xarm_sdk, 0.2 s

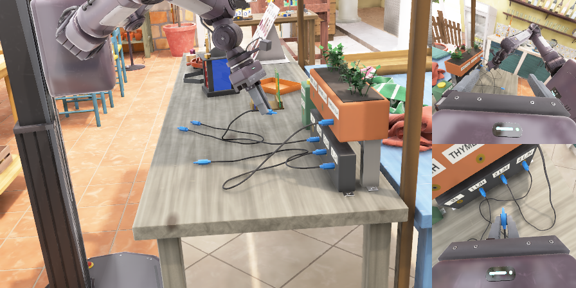R 508 -316 954, 36 -28 -89, -62 -79 0, 13. L 449 79 1235, -6 -98 -19, -98 2 18, 110. Base. Camera 152 -1510 1342, 17 92 -36, 98 -21 -8
right.set_servo_cartesian([508.2, -315.5, 954.0, -179.9, -26.8, -38.2])
right.set_gripper_position(100)
left.set_servo_cartesian([449.1, 79.0, 1235.4, 136.4, -74.5, -48.7])
left.set_gripper_position(850)
base.move(0.0, 0.0, 0.0)

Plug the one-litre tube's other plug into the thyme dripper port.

right.set_servo_cartesian([531.2, -332.7, 959.0, -180.0, -28.5, -28.6])
right.set_gripper_position(0)
left.set_servo_cartesian([449.0, 78.8, 1235.4, 136.4, -74.4, -48.7])
base.move(-0.1, 0.0, 0.0)
